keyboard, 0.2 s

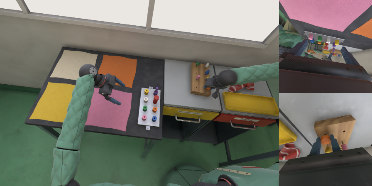R 500 797 535, 5 94 34, -99 0 13, 31. L -49 746 434, 70 70 -9, 13 0 99, 110. Base. Camera 1709, 6 86 51, 100 -7 0

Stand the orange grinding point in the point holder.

R> r1 x5
